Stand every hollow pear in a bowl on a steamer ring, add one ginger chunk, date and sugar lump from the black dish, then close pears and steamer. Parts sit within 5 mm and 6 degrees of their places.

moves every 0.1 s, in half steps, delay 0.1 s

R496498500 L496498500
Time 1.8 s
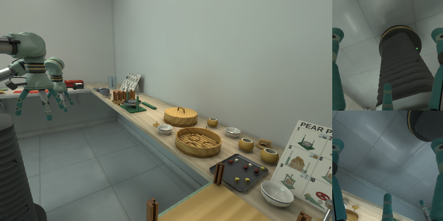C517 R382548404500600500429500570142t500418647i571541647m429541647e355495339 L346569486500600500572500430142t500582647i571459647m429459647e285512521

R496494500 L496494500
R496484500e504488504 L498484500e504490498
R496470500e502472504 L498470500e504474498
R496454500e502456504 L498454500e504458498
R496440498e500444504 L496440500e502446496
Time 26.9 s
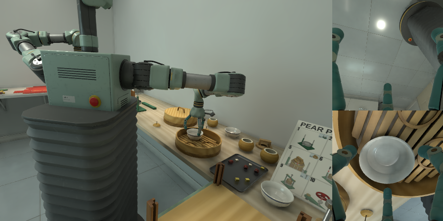C517 R553593482500600500421500439108t500437647i553531647m446531646e570514414 L365528520500600500599500484142t500582647i571459647m429459647e304480487

R546448400
R557468377e482488373 Le502498502
R562484367e472492365
R564492363498502500500e464496365
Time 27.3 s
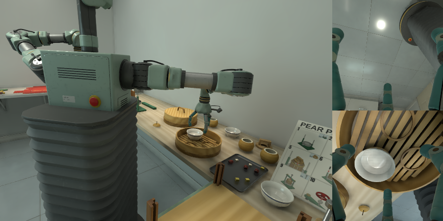C517 R560585467500600500420500439114t500435647i556533647m444533646e568512395 L365528520500600500599500484142t500582647i571459647m429459647e304480487

R564496361
R566498361
R566498361500502500500
R566496361e443488392
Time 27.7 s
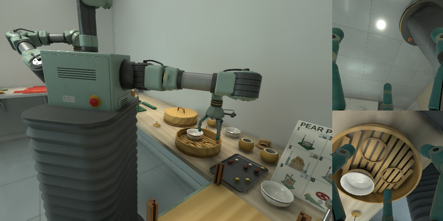C517 R572585443500600500420500440114t500435647i556533647m444533646e561510375 L365528520500600500599500484142t500582647i571459647m429459647e304480487

R566496361
R566496359
R566498359498502498500
R566498359e449482436
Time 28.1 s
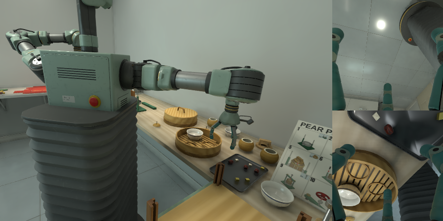C517 R581585424499600500420500441114t500435647i556533647m444533646e552507361 L365528520500600500599500484142t500582647i571459647m429459647e304480487

R566498361e456488448
R566496361500502500500e460492456
R566496361e466496463
R566498359
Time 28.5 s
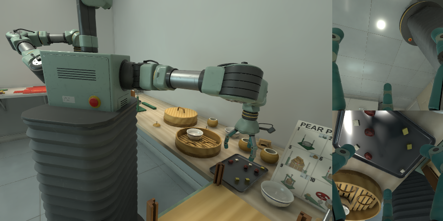C517 R593585400500600500419500442114t500435647i556533647m444533646e545506353 L365528520500600500599500484142t500582647i571459647m429459647e304480487

R564502361500502498500
R562514367
R557526377
R546530402
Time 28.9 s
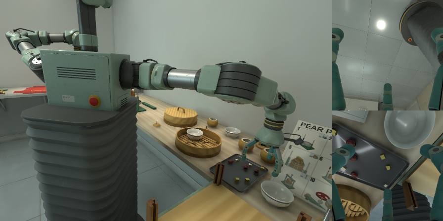C517 R602586381500600500418500442114t500435647i556533647m444533646e543506351 L365528520500600500599500484142t500582647i571459647m429459647e304480487

R533530429e508530506
R518520457
hold
hold
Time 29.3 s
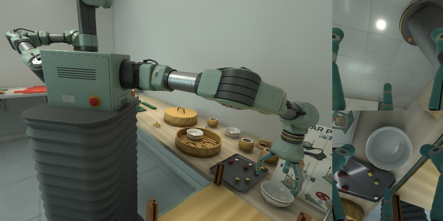C517 R608591370500600500418500442114t500435647i556533647m444533646e544510351 L366528520500600500599500484142t500582647i571459647m429459647e304480487

hold
hold
hold
R498508500
R498520500
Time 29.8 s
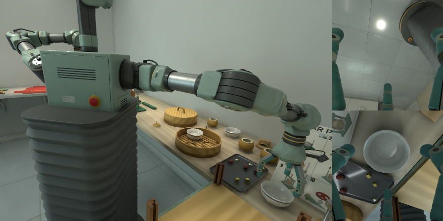C517 R608592370500600500418500442114t500435647i556533647m444533646e543510351 L365528520500600500599500484142t500582647i571459647m429459647e304480487

R500540500
R500556500
R500560502
R500556502
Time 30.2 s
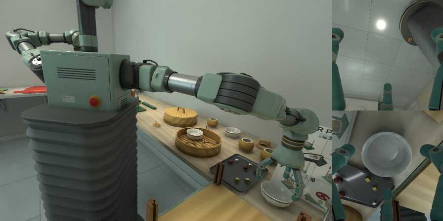C517 R608598370500600500418500442114t500435647i556533647m444533646e545515353 L365528520500600500599500484142t500582647i571459647m429459647e304480487

R500542500
R500528498
R498514498
hold
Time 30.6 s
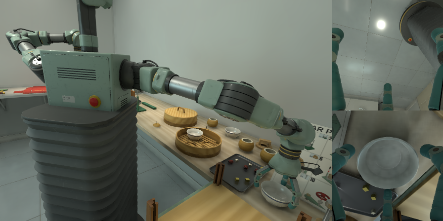C517 R608605370500600500418500442114t500435647i556533647m444533646e546519354 L365528520500600500599500484142t500582647i571459647m429459647e304480487

hold
Rt500507500i498498500m504498500
Rt500515500i491494500m511494500
Rt500513500i491494500m511494500
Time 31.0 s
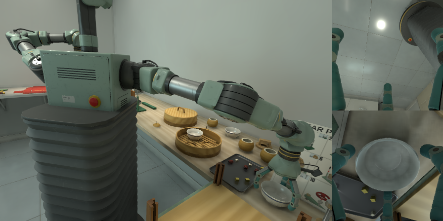C517 R608606370500600500418500442104t500442647i553531647m448530646e546519354 L365528520500600500599500484142t500582647i571459647m429459647e304480487

Rt500504500i490495500m511494500
Rt500493500i499500500m502498500
Rt500497500i495497500m506496500
Rt500503500i492496500m508495500
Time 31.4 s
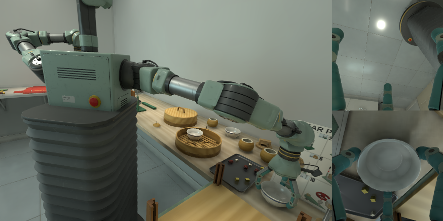C517 R608606370500600500418500442098t500442647i550528647m451528646e545519354 L365528520500600500599500484142t500582647i571459647m429459647e304480487

Rt500504500m509495500
Rt500507500i489495499m511494499
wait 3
R498484500t500503500i495498500m506497500
R498470500t500499500i500500501m500500501
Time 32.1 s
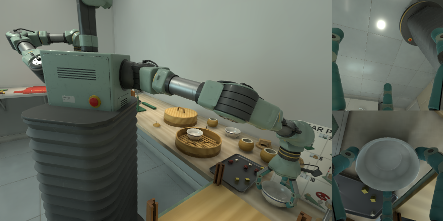C517 R608606370500600500418500442095t500442647i548527646m453526646e546519354 L365528520500600500599500484142t500582647i571459647m429459647e304480487

R498440498t500501500i499500500m501500500e494468490
R496414500t500501500i499499500m501499500e491454486
R486388511t500503500i499500500m501500500e485438483
R475378527t500507500i494497500m506497500
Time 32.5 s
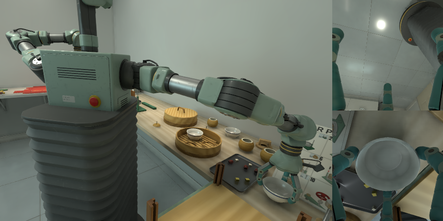C517 R608597370500600500418500442098t500441647i550528647m452527647e544512352 L366528520500600500599500484142t500582647i571459647m429459647e304480487

R454390554t500510500i490495500m510495500
R437416579t500508500
R420448600
R413472610502498502500t500506500i492495500m508495500e490484492
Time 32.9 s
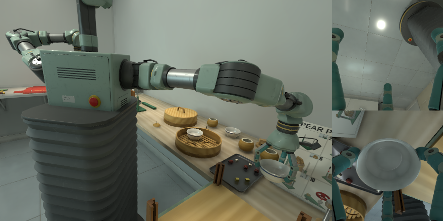C517 R602581379501600500418500442095t500444647i549528647m453528647e540502349 L365528520500600500599500484142t500582647i571459647m429459647e304480487

R409488616e498500498
R407494616i493496500m507495500
R407496616t500505500
R405496618500498500500m506496500
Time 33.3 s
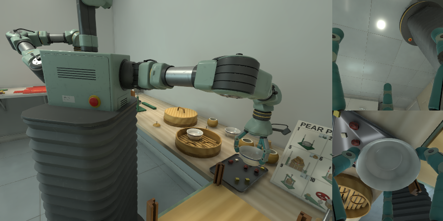C517 R588579397500600500419500442095t500444647i549528647m453528647e541502349 L365528520500600500599500484142t500582647i571459647m429459647e304480487

R405496618i494497500e536514534
R405498618t500504500
R407498616
R409498616
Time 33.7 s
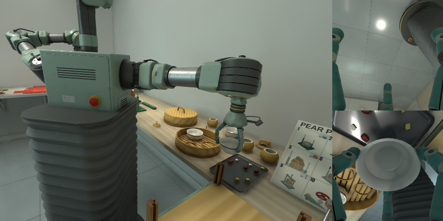C517 R572579418500600500419500441096t500444647i549528647m452527647e547504355 L365528520500600500599500484142t500582647i571459647m429459647e304480487

R407496616502498502500
R407496616e566526593
R407496616e567530605
R407500616
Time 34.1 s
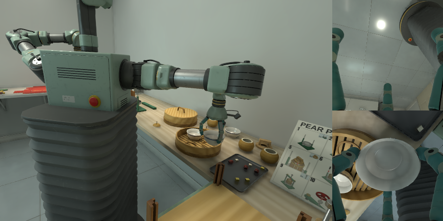C517 R560579435500600500420500440096t500444647i549528647m452527647e556507368 L365528520500600500599500484142t500582647i571459647m429459647e304480487

R413514610500498500500
R418528602
R435532581
R450530556
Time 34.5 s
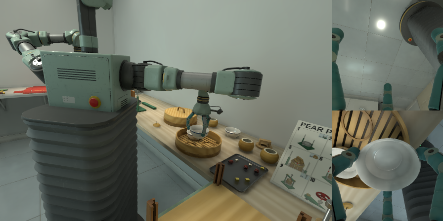C517 R546582452500600500420500440096t500444647i549528647m452527647e566511388 L365528520500600500599500484142t500582647i571459647m429459647e304481487

R471518531
hold
hold
hold
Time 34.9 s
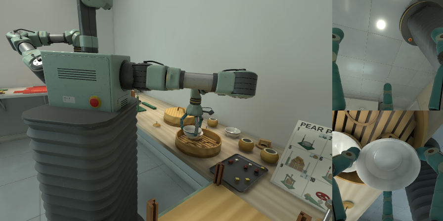C517 R542585458500600500420500440096t500444647i549528647m452527647e568512394 L365528520500600500599500484142t500582647i571459647m429459647e304481487

hold
hold
hold
R498508498
R498520498
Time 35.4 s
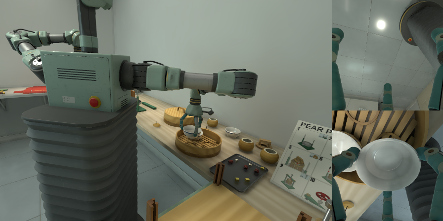C517 R542586458500600500420500440096t500444647i549528647m452527647e568512394 L365528520500600500599500484142t500582647i571459647m429459647e304481487

R498538498
R498552498
R498558498
R498556498
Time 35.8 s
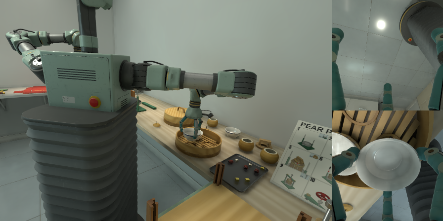C517 R542593458500600500420500440096t500444647i549528647m452527647e568512396 L365528520500600500599500484142t500582647i571459647m429459647e304481487

R498548498m506497500
R498538498
R496526496
R498516498t500503500i495498500m505498500
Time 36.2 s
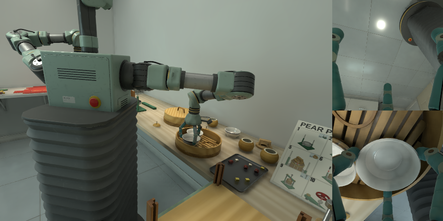C517 R542600458500600500420500440096t500444647i549528647m452528647e569513399 L365528520500600500599500484142t500582647i571459647m429459647e304481487

R498508498t500501500i498499500m502499500
Rt500499500i501500500m499500500
Rt500498500i502501500m498501500
Rt500497500i503502500m497502500
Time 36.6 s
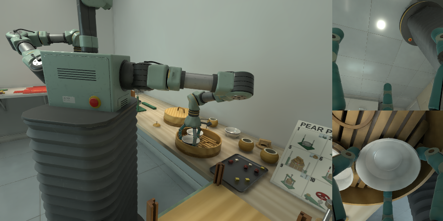C517 R541602458500600500420500440099t500442647i550529647m451529647e569514400 L365528520500600500599500484142t500582647i571459647m429459647e304481487

Rt500496500i504502500m496502500
Rt500496500m496502500
hold
hold
hold
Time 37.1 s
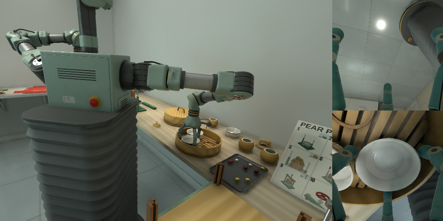C517 R541602458500600500420500440108t500437647i554531647m447531647e569514400 L365528520500600500599500484142t500582647i571459647m429459647e304481487

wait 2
R498490500
R500480500
R502462500
R508444500t500497500i503502500m497502500
R528428505
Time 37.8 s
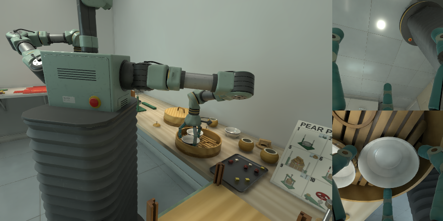C517 R542597458500600500420500440109t500437647i554531647m446531647e568513398 L365528520500600500599500484142t500582647i571459647m429459647e304481487

R552422510
R587430518502502500500
R615446525
R635466530
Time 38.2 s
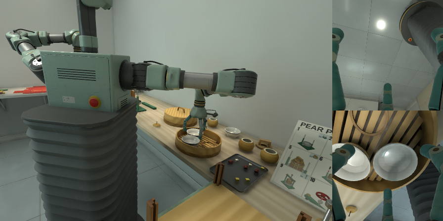C517 R553587461500600501420500440114t500435647i556533647m444533647e567511393 L365528520500600500599500484142t500582647i571459647m429459647e304481487

R646482534500502500500
R648492534
R648496534500502498500
R648498534500502498500
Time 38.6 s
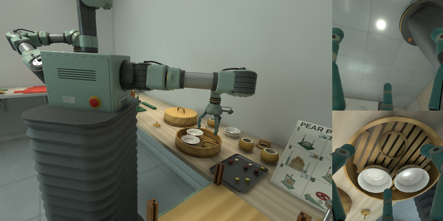C517 R579585467499600500419500441114t500435647i556533647m444533647e568511397 L365528520500600500599500484142t500582647i571459647m429459647e304481487

R646498532500504498500
R641496530
R631496528e507510580
R603496524e507508574
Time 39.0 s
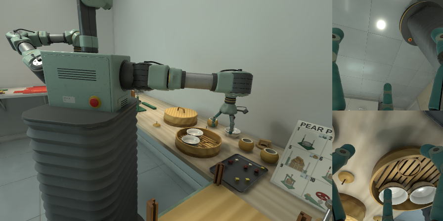C517 R599585471499600500418499442114t500435647i556533647m444533647e570513408 L365528520500600500599500484142t500582647i571459647m429459647e304481487

R573496515e505504558
R542496508e501502534
Re501500520
hold
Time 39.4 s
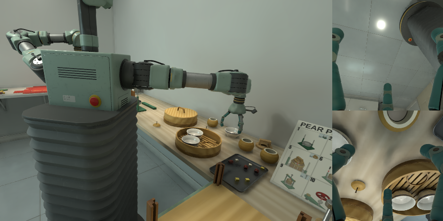C517 R608585474499600500418500442114t500435647i556533647m444533647e570513415 L365528520500600500599500484142t500582647i571459647m429459647e304480487

R500496498
hold
hold
hold
B507498500
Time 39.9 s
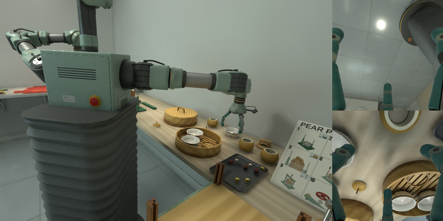C517 R608585474500600500418500442114t500435647i556533647m444533647e570513415 L365528520500600500599500484142t500582647i571459647m429459647e304480487

B519495500
B532491501
B541488501
B547486502
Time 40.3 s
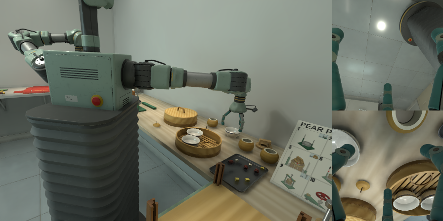C517 R613584484500600501418500442114t500435647i556533647m444533647e575513427 L369528529500600500599500484142t500582647i571459647m429459647e309480498

B548486501
B544487501
B536489501
B524493501
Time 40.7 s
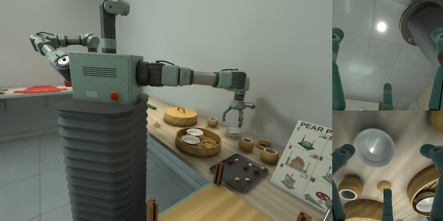C517 R621586502500600500419499442114t500435647i556533647m444533647e584513444 L378529547500600499599500484142t500582647i571459647m429459647e317480514

B511497500
hold
hold
hold
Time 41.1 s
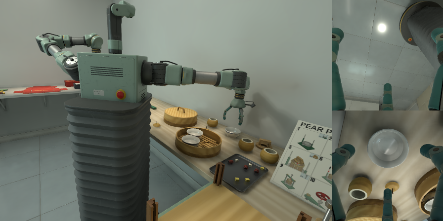C517 R623585505500600500419500442114t500435647i556533647m444533647e585513445 L379528550500600500599500484142t500582647i571459647m429459647e317480516

hold
hold
hold
hold
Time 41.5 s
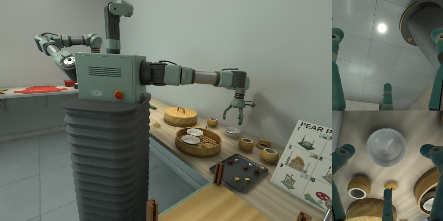C517 R623585505500600500419500442114t500435647i556533647m444533647e585513447 L380528550500600500599500484142t500582647i571459647m429459647e318480517

hold
R496506494 L496498494
R496518496
R496530498
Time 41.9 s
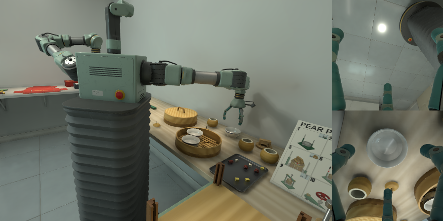C517 R623586505500600500419500442114t500435647i556533647m444533647e585513447 L379528550500600500599500484142t500582647i571459647m429459647e318480517

R498532498
R498522498
hold
hold
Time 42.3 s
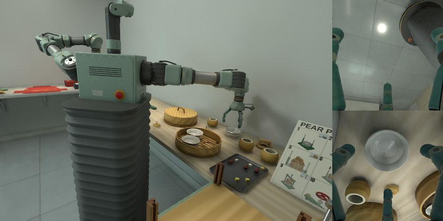C517 R623591505500600500419500442114t500435647i556533647m444533647e585514447 L380529550500600500599500484142t500582647i571459647m429459647e318480517

hold
hold
hold
R498508500
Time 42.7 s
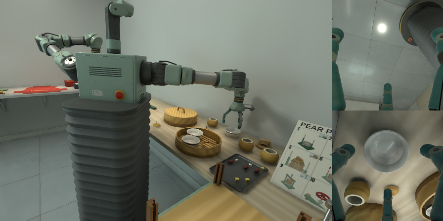C517 R622591505500600500419500442114t500435647i556533647m444533647e585514447 L379528550500600500599500484142t500582647i571459647m429459647e318480517

R498522500
R498542502
R498558502500500498500
R500564502
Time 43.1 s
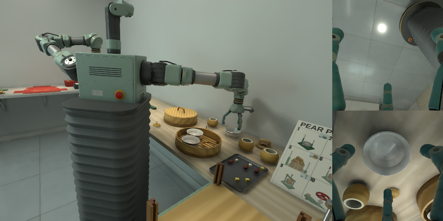C517 R623598505500600500419500442114t500435647i556533647m444533647e585516449 L379529550500600500599500484142t500582647i571459647m429459647e318480517

R500558500
R498544500
R498528500
R498514500
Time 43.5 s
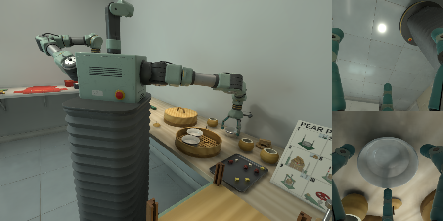C517 R623605505500600500419500442114t500435647i556533647m444533647e584519452 L380529550500600500599500484142t500582647i571459647m429459647e318480517

hold
R498500498
Rt500507500i497498500m502498500
Rt500515500i490494500m509495500
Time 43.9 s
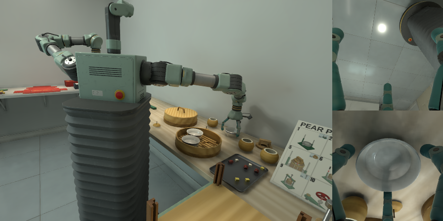C517 R623606506501600500419500442112t500436647i556532647m444532647e584519453 L379529550500600500599500484142t500582647i571459647m429459647e318480517

R498496498t500513500m509495500
Rt500507500i490494500m509495500
Rt500491500i500500499m499500500
Rt500495500i496497500m504498500
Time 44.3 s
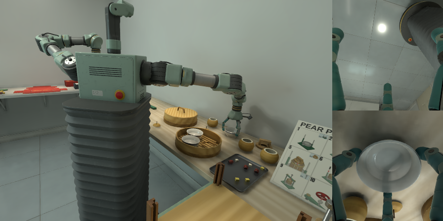C517 R623606506500600500419500442098t500442647i549528646m450528647e584519453 L380529550500600500599500484142t500582647i571459647m429459647e318480517

Rt500501500i491495500m509495500
hold
Rt500507500i488495499m511495499
hold
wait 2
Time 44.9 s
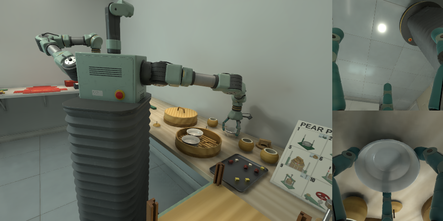C517 R623606506500600500419500442094t500444647i548526646m452526647e584519453 L380529550500600500599500484142t500582647i571459647m429459647e318480517

hold
hold
R496494498
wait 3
R498484498t500504500i492497500m509497500
R498468498t500501500i497499500m503499500
R498438498t500501500i499500500m501500500
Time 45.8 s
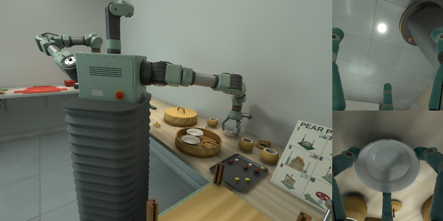C517 R623605505500600500419500442095t500444647i548526647m451526647e584518452 L380529550500600500599500484142t500582647i571459647m429459647e318480517

R494412496t500501500i499500500m501500500
R483388487t500501500m501499500
R467378473m501499500
R442392452
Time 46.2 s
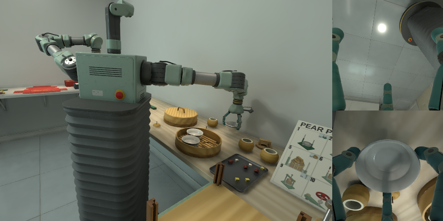C517 R621590504501600500419501442096t500443647i549527646m450527647e585514445 L380529550500600500599500484142t500582647i571459647m429459647e318480517

R421414433i498499500m502499500
R402446418500498502500i498498500
R394470410e481490385
R388488409m503499500e475492389
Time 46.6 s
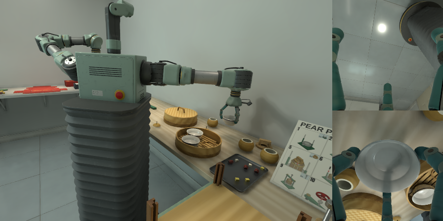C517 R608579493501600501419501441096t500443647i549527646m450527647e583510427 L379528550500600500599500484142t500582647i571459647m429459647e318480517

R386496407i497498500m503498500e469498393
R386496407498498502500e466496397
R386498407m503498500e462498402
R386502407i496498500
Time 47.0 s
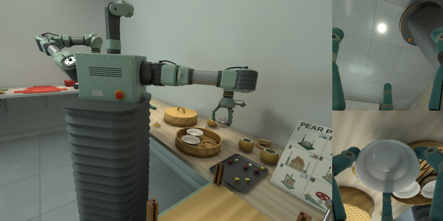C517 R591579479501600500420500441096t500443647i549526646m451527647e577510410 L380528550500600500599500484142t500582647i571459647m429459647e318480517

R388508409500498502500t500502500m504498500
R396520416
R411528428i496498500
R434528447500498502500
